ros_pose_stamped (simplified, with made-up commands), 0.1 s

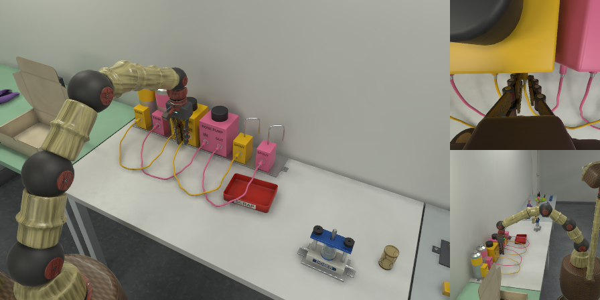R 742 49 69, 6 1 -100, 2 -100 0, 12. Base. Camera -202 -669 954, 68 38 -63, 48 -88 0
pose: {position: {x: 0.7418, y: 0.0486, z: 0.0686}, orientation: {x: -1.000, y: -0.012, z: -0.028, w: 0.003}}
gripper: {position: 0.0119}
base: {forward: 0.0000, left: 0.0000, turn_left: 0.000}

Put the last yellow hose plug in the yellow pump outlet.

pose: {position: {x: 0.7579, y: 0.0483, z: 0.0731}, orientation: {x: -0.999, y: -0.011, z: -0.039, w: 0.002}}
gripper: {position: 0.0000}
base: {forward: -0.0002, left: 0.0000, turn_left: 0.000}
